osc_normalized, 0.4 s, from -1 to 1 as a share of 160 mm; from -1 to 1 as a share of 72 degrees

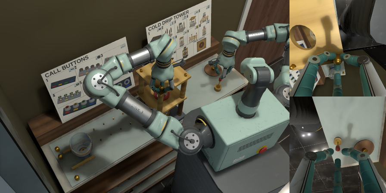R 434 -247 139, 0 0 -100, 84 -54 0, 25, tips 0 -21 146, 18 10 147, -18 10 146. L 324 174 349, -1 1 -100, -86 -51 0, 14, tips 0 15 144, 14 -6 144, -13 -8 145. Base. Camera -392 571 1345, 56 -25 -79, -41 -91 0

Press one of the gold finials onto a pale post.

[0.000, 0.000, 0.000, 0.000, 0.000, 0.000, 0.64, 0.000, 0.000, 0.000, 0.000, 0.000, 0.000, 0.000, 0.000, 0.000, 0.001, -0.001, 0.011, 0.000, 0.000, 0.000, 0.77, 0.000, 0.172, 0.099, 0.210, -0.113, 0.168, -0.212, -0.129, 0.169, 0.000, 0.000, 0.000]
